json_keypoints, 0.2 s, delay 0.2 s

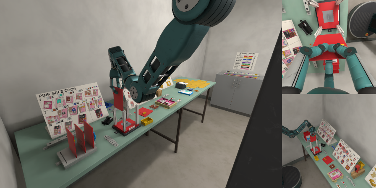R 579 -55 292, 1 -2 -100, -88 48 -2, 0, tips 0 -9 153, 3 2 150, -11 6 153. Base. Camera -96 319 559, 72 -60 -35, -63 -77 1
{"arm": {"points": [578.5, -52.0, 412.4, 588.4, -59.7, 292.7, 570.5, -49.9, 292.3], "thumb": [0.0, -8.9, 152.8], "index": [3.3, 1.9, 149.7], "middle": [-11.0, 6.4, 153.3]}, "base": [0.0, 0.0, 0.000]}

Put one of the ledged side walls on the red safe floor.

{"arm": {"points": [577.1, -51.6, 391.6, 586.9, -59.2, 271.8, 569.3, -49.7, 271.4], "thumb": [0.0, 5.1, 145.3], "index": [-7.7, -7.1, 141.6], "middle": [8.0, -2.6, 142.3]}}
